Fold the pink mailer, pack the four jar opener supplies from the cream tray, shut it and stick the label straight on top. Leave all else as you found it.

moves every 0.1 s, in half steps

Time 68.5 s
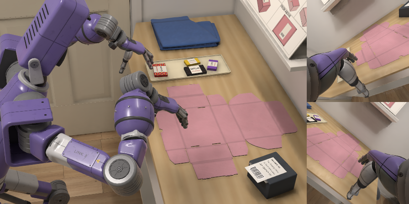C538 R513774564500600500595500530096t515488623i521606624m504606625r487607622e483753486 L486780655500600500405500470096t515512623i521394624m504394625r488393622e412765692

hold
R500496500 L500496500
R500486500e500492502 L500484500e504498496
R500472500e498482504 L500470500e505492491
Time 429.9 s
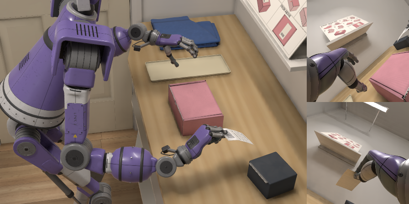C538 R561782562589524538522403509000t515540624i517551625m506545566r490542559e442785541 L535780673561577481427564523078t515500624i521407625m504407625r487406622e420786688

Re503478451
R500500500e505476451
Re507476453
Re511474454
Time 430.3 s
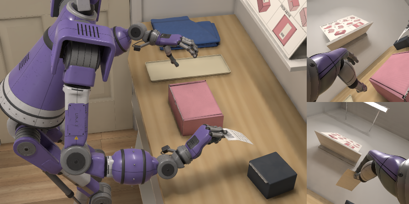C538 R561782562589524538522403509000t515540624i517551625m506545566r490542559e443780531 L535780673561577481427564523078t515500624i521407625m504407625r487406622e420787688

Re513474456
Re515470456
Re517470458
R500500500e521466457
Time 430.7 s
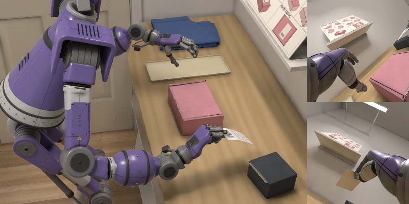C538 R561782562589523538522403509000t515540624i517551625m506545566r490542559e446774522 L535780673561577481427564523078t515500624i521407625m504407625r487406622e420786688

Re526464459
Re528464461
Re532462460
Re536458464
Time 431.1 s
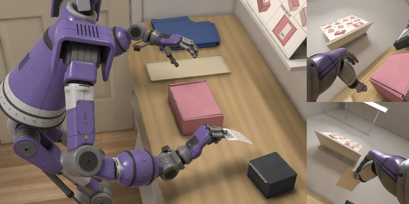C538 R561782562589523538522403509000t515540624i517551625m506545566r490542559e452766513 L535781673561577481427564523078t515500624i521407625m504407625r487406622e420787688

Re539456467
Re541458471
R500500502e541460475 Lt500497500i500501500m500501500r500501500
R496500533500502500500e528486495 L506502495502510502500t500491500i500506500m500507500r500507500
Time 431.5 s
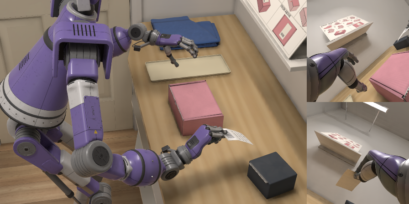C538 R561782562589523538521403509000t515540624i517551625m506545566r490542559e461757507 L535780673561577481427564523078t515500624i521407625m504407625r487406622e420787688

R488500576500504500500e506528521 L513506490507526505500t500486500i500512500m500512500r500512500
R481502603500506500500e491554541 L517508490509534509500t500487500i500512500m500512500r500512500
R478500607500506502500t502506498i501495498 L517508490507536509500t500488500i500512500m500512500r500512500
R474500604500506502500 L517508488507536509500t500490500i500512500m500512500r500512500
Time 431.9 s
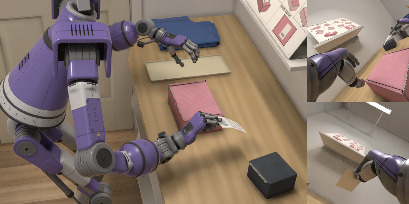C538 R559782578591523535522403508000t515540624i517551625m506545566r490542559e460766514 L537782670553580474430559540051t515486624i521420626m504420625r487419622e428781702

R471500598498504502500 L517508486509536509500t500491500i500510500m500510500r500511500
R467500598498504504500 L517508486509536509500t501496499i500504499m500501499r500506500e562480531
R464500595499504506500e477548563 L517508486509536509500t500502500i500501500m500501500r500501500e563482519
R462500593497506508500e473544567 L517508486509536509500t500499500i500501500m500502500r500501500
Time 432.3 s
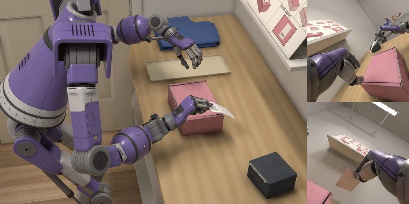C538 R551782602591527531526404508000t516540624i517551625m506545566r490542559e455778528 L541784667538586466441551563033t515477624i521430625m504429625r487431622e441777709

R458498591497504508500 L519506486509536509500t501489498i500507499m500504500
R458498589497504508500 L517508486507536509500t500501500i500501500m500500501r500501500
R456500590497504508500 L517508486507534509500t500500501i500501500m500500501
R456500590497504508500 L518508484509534509500t501489498i500506499m500504499
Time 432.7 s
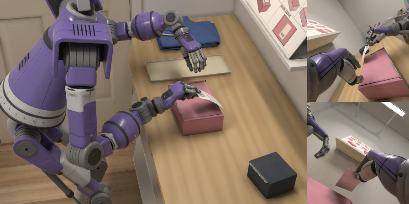C538 R542782621591533526532406509000t516540624i517551625m506545566r490542559e447787545 L544786664522590463457543580028t515475624i521433625m504431626r487431622e455772711

R456498590497504508500e477522577 L518508484509536509500t500500501i500499500m500501499
R469498564499504506500e492512551 L513506488507526505500
R487500528 Lt499507501m500498501
hold
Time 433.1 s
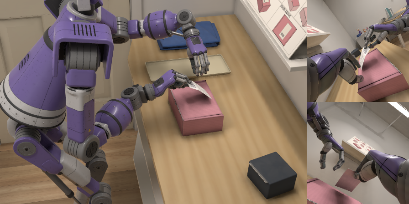C538 R535782634590537523536407509000t516540624i517551625m506545566r490542559e444790556 L546787661512593464471538588027t515474624i521432625m504432625r487431622e466768709

hold
R498518496498500502500 L502500500500500500500
R494534497499500506500
R487542495499500508500
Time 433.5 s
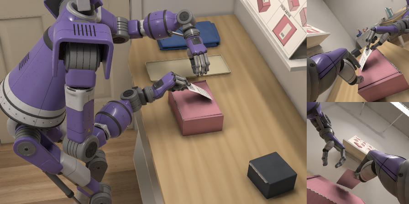C538 R535785634589539523537408510000t516540624i517551625m506545566r490542559e443789556 L546788661512593464471538588028t515475624i521432625m504431626r487431622e466768709

R487538495499500506500
R490534497499498506500
R492530497499500506500
R494528499499500508500
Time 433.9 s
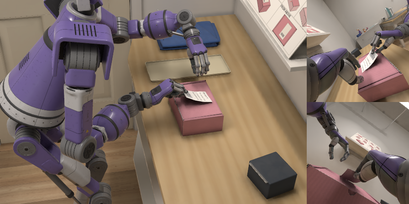C538 R532793633587544523542410511000t516540624i517551625m506545566r490542559e441789554 L546787661512593464471538588028t515475624i521432625m504431626r487431622e466768709

R498526500497500508500
R500514500
hold
R500502500
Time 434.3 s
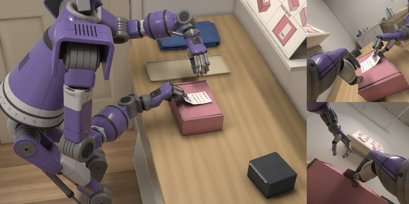C538 R532797633585547522546412512000t516540624i517551625m506545566r490542559e441789555 L546787661512593464471538588028t515475624i521432625m504431626r487431622e466768709

hold
R500500500
R498500502500506500500
R499500506500512500500
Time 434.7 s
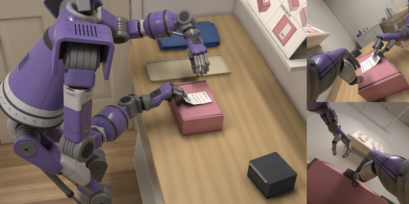C538 R532797633586547521546412511000t516540624i517551625m506545566r490542559e440789556 L546787661512593464471538588028t515475624i521432625m504431626r487431622e466768709

R499500508500512500500
R499498508500512500500
hold
R500500502
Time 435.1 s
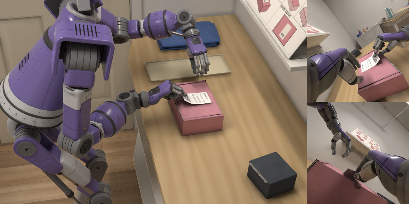C538 R532797634587547514547412508000t516540624i517551625m506545566r490542559e438790561 L546787661512593464471538588028t515475624i521432625m504431626r487431622e466768709

hold
hold
L497506474509500507500
L494512448519498512500
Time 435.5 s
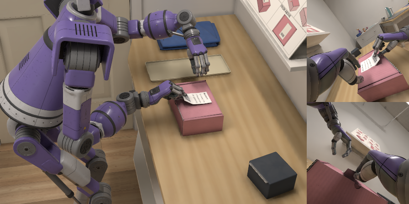C538 R532797634587547514547412508000t516540624i517551625m506545566r490542559e438790561 L546788660510594467470535589028t515475624i521432625m504431626r487431622e467768708

L493514436523498511500
L493514438521498512500
L493514436522498514500
L495514438521498512500
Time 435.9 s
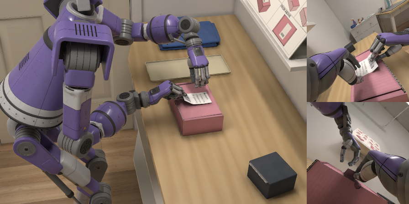C538 R532797634587547514547412508000t516540624i517551625m506545566r490542559e438790561 L544791648503598481467519592028t515475624i521432625m504431626r487431622e472768703

L495514438521500512500
L494514444519500510500
L494518462513500507500
L494520483506500503500
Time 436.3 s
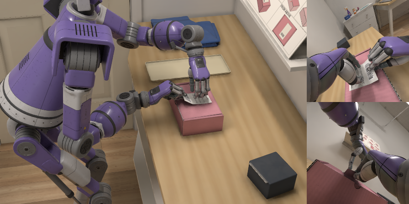C538 R532797634587547514547412508000t516540624i517551625m506545566r490542559e438790561 L543794636495600496466502594028t515475624i521432625m504431626r487431622e479767697

L493524495
L496524496
L498520498
Rt501504499i500496499 L500516500
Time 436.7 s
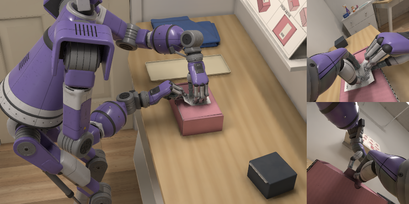C538 R532797634587547514547412508000t516540624i517551625m506545566r490542559e438790561 L542799635494600497466500594028t515475624i521432625m504432625r487431622e478769696

R500498500t500502500i500499500 L498516502
R500494500t500500499i500501500 L498518502
R500492500t500500499i500502500
R498492500t500500499i500503500 Lt500499500m500498501
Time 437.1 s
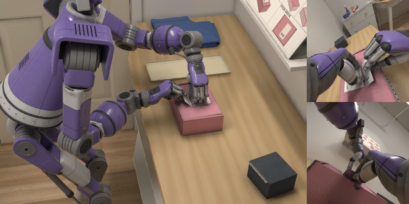C538 R532796634587547514547412508000t516536625i517552625m506545566r490542559e438790562 L542800635495600497466501594028t515475624i521432625m504433624r487431622e477769696

R494494499t500500499i500503500 Lt500497500i500501500m500499501
R490496499t500498499i499507500m500500501r500500501 Lt500492499i500503500m500500501
R484496498t500497499i499508500m500499504r500499504 Lt501488498i500506499m500502500
R477496497t499499498r500499505 Lt501487497
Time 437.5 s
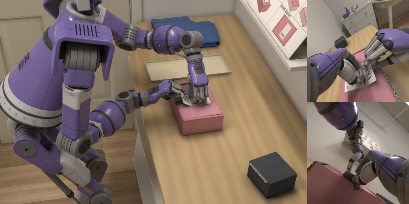C538 R531796634587547514546412508008t516529625i516559625m506544568r490542561e437790561 L542800635494600497466501594022t516471624i521435625m505434624r487431622e477769696

R471498495m500499505r500499504e486496485 Lt500493498i500502499
R467498494r500499503e484496486 Lt499500500i500499500m499498501
R465498494500500500500t500504499m500500502e480494486 Lt499505501i500496501m499496502
R465498494t500505499m500500502 Lt499506502
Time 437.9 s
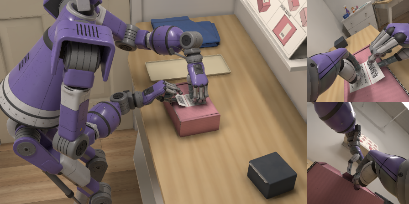C538 R526796633587547514546412508011t515526624i516562625m506543572r490541565e435789558 L541800635495600497466501594012t517464622i521438624m504437622r488434621e477769696

R473498497t500506499 Lt498506502i500496502m500496503
Rt500506499 Lt498506501i500496501
Rt500506499 Lt498506501m500496502
Li500496501
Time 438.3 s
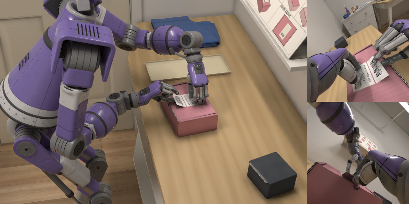C538 R523796632587547514546412507008t515529624i516562625m506543574r490540566e433788557 L542800635495600497466501594016t517468622i521436624m504437623r488433621e477769696

Rt500505499
L500518504m500495502
Rt501503499 L500522504t498506502
Rt500499500 L500524504
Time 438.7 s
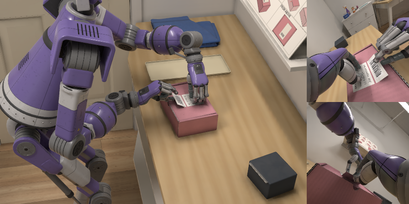C538 R522795632587547514546412507004t515534624i516562625m506543574r490540566e432788557 L542800635495600496466502594017t517468622i521436624m504437623r488432621e477769696

Rt500498501 L500526504
Rt500498501 L502526504
hold
R502502500
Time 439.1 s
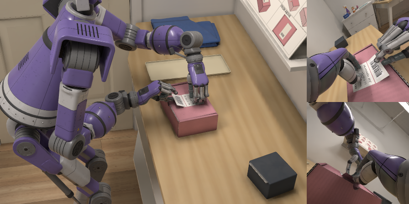C538 R521795632587547514546412507006t515532624i516562625m506543574r490540566e432788557 L542800635495600497466501594017t517468623i521436624m504436623r488432621e478769695

R500502498
R498500498
R498500498
R498500498
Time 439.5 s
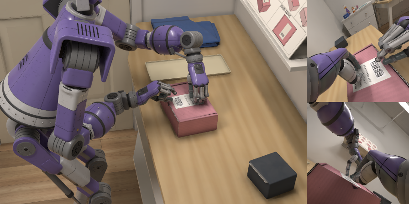C538 R520795632587547514546412508006t515531624i516562625m506543574r490540566e432788557 L542800635495600497466501594017t517468623i521436624m504436623r488432621e478769695

R496500498
R496500498
R496502498
R498502498
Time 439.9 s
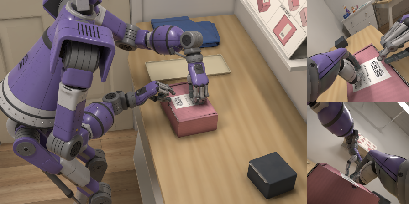C538 R519795631587547514546412508006t515531624i516562625m506543574r490540566e431787556 L542800635495600497466501594017t517468623i521436624m504436623r488432621e478769695

hold
hold
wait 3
R506502501
hold
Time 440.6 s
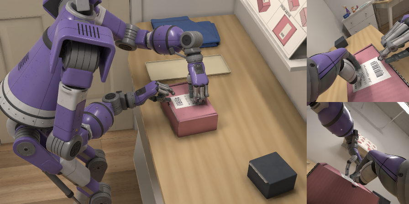C538 R519795631587547514546412508006t515531624i516562625m506543574r490540566e431787556 L542800635495600497466501594017t517468623i521436624m504436623r488432621e478769695

hold
hold
R496486486 L500516504
R493472471500496500500 L500504504502498502500
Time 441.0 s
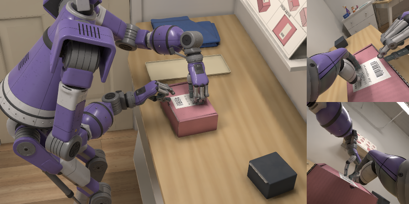C538 R518793629587547514546412508006t515531624i516562625m506543574r490540566e430787555 L542800635494600497466501594018t517468623i521435625m504436623r487432621e478769695

R496468446500486500500 L499494506502490502500
R502472429500478500500e514466392 L491484505500484502500
R515474420500478500500e529458384 L463480494498488500500t499502500i500499500
R527474420500484500500t500497500i499503500e534454395 L436486483500494500500i500499500
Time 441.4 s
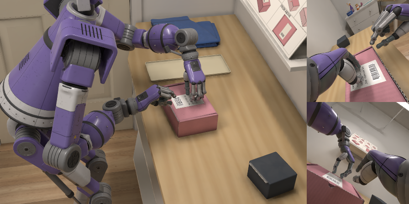C538 R520787615584547527545412514006t515531624i516562625m506543574r490540566e432781535 L537797634494600497458500591027t515474624i521433625m504432625r487432622e475770697

R540472425500490500500t500492500i499509500 L423498479
R552472428t500487500i499514500 L429510480
R558474429t500484500i500516500 L456520487
R561474431t500482500i500517500 L485524496
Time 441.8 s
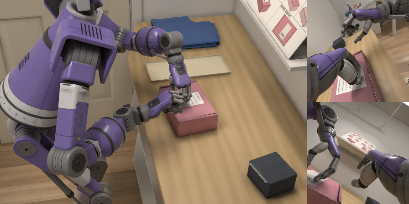C538 R531781600583547529545412516030t515516625i515579625m506543574r490540566e439772520 L525799631494600497457500590027t515474624i521432625m504432625r487432622e466774700

R562474429t500482500i500517500 L498524500
R559474433500500500500t500482500i500517500 L500520500
R534486460t500483499i500515499
R513496486t500487498i500512498 L500518502m500498502
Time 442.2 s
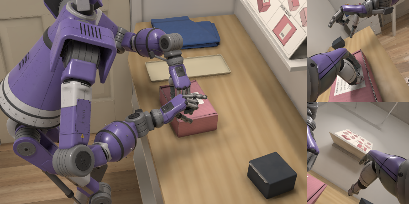C538 R540777589583547530545412516061t515495625i515599625m506543574r490540566e446764511 L525800631495600497457501590027t515475624i521432625m504433624r487432622e466774700

hold
Lm499498502
Lm499497502
hold
Lt501499501m499496503
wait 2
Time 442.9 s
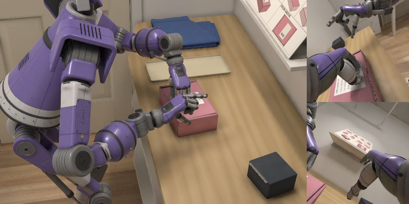C538 R540777589583547529544412516071t515488623i515605624m506543574r490540566e446764511 L525800631495600497458501591027t515475625i521432625m504433624r487432622e466774700

L500498502m500495503
L499478506t501501500i500498500m500492503r500498500
L500460518498498500500t500508500i500492500m500486502r500492500
L500454536496494496500t500513500i500487500m500488499r500487500
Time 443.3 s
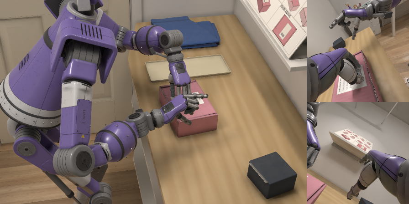C538 R541777589583547529545412516071t515488623i515605624m506543574r490540566e446764511 L525796632494600497457500590035t515477625i521429625m504425628r487428622e467773701

L496456557493492495500t500517500i500484500m500488498r500484500
L494460575493488493500t500518499i500483500m500487498r500484500
L495462583493488491500t500518499i500483500m500485499r500484500
L495462583493488491500t500517499i500483500m500484500r500486500
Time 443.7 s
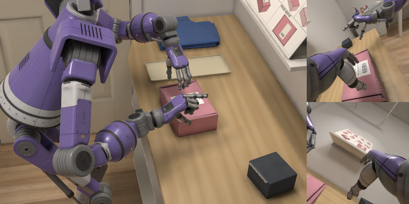C538 R541777589583547530545412516071t515488623i515605624m506543574r490540566e446764511 L524786647501600492450508586077t515499624i521407626m504407626r487407622e459769712

L497462581495488493500t500514499i500488499m500487500r500488500e453480546
L497462581495486493500i500493499r500492500
L495464581493486493500r500495500
L497466577493488493500
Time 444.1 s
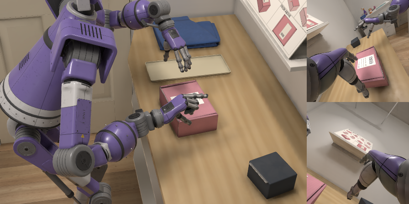C538 R541777589583547530545412516071t515488623i515605624m506543574r490540566e446764511 L523778664508599487443515580096t515513623i521394624m504394626r487394622e448764722

L497480547
L500494516
hold
L500500500
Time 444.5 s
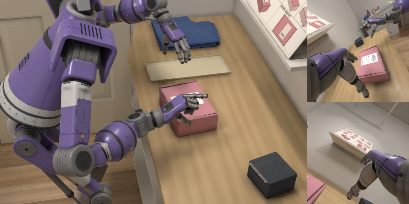C538 R541777589583547529545412516071t515488623i515605624m506543574r490540566e446764511 L523775670510598486441517579096t515513623i521395624m504394626r487394622e445762725

hold
hold
hold
hold
